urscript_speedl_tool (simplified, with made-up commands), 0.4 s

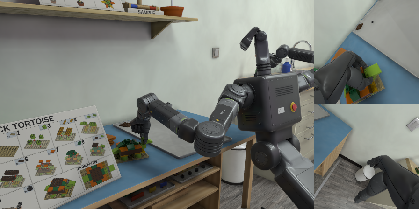R 677 250 1690, 0 100 0, -58 0 81, 96, tips 15 -12 123, 21 106 124, 4 106 125, -13 107 122, -28 104 102. L -62 437 1153, 0 100 0, 36 0 -93, 14, tips 15 -27 124, 15 -66 125, 7 -45 62, -10 -43 56, -22 -42 51. Base. Camera 1254, 0 23 97, 100 0 0

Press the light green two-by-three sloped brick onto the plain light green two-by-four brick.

right: speedl(in_tool([0.000, 0.000, 0.000, 0.00, 0.00, 0.00]), a=5)
right: rq_move(0)
right: set_thumb([0.000, 0.000, 0.000])
right: set_index([0.000, 0.000, 0.000])
right: set_middle([0.000, 0.000, 0.000])
right: set_ring([0.000, 0.000, 0.000])
right: set_little([0.000, 0.000, 0.000])
left: speedl(in_tool([0.000, 0.000, 0.013, 0.00, 0.00, 0.01]), a=5)
left: rq_move(255)
left: set_thumb([0.000, 0.000, 0.000])
left: set_index([0.000, 0.000, 0.000])
left: set_middle([0.000, 0.000, 0.000])
left: set_ring([0.000, 0.000, 0.000])
left: set_little([0.000, 0.000, 0.000])
set_base([0.000, 0.000, 0.000])
